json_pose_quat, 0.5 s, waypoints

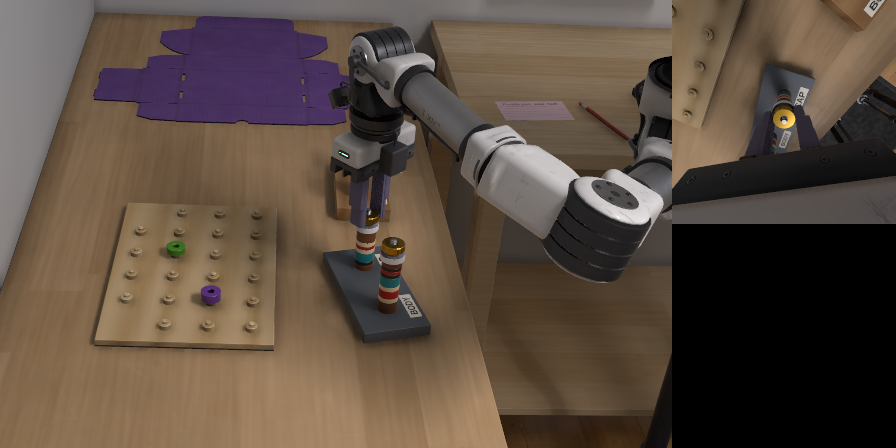R 639 71 104, 0 -1 -100, -60 -80 0, 28. Base. Camera 570 1344 866, 7 -85 -52, -99 -12 6
{"arm": {"position": [0.639, 0.071, 0.104], "rotation": [0.002, 0.949, -0.315, 0.001], "gripper": 0.028}, "base": [0.000, 0.000, 0.000]}

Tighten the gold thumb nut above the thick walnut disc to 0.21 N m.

{"arm": {"position": [0.639, 0.071, 0.105], "rotation": [0.004, 0.627, -0.779, 0.001], "gripper": 0.015}, "base": [-0.001, 0.000, 0.000]}
